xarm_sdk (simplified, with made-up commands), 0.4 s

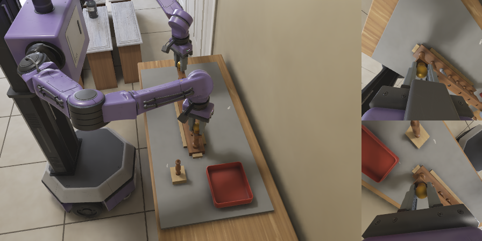R 568 -314 143, 0 1 -100, -89 45 0, 28. L 522 33 143, 0 0 -100, 59 -81 0, 28. Base. Camera 488 -1022 988, 2 66 -75, 100 -3 0
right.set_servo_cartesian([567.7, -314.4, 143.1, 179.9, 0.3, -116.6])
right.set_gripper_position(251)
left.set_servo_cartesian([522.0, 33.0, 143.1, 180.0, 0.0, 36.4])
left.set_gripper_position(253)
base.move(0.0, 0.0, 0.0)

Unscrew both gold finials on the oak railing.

right.set_servo_cartesian([567.9, -314.5, 142.9, 180.1, 0.2, -53.7])
right.set_gripper_position(2)
left.set_servo_cartesian([522.1, 32.9, 143.0, 180.0, 0.0, 99.1])
left.set_gripper_position(162)
base.move(-0.1, 0.0, 0.0)
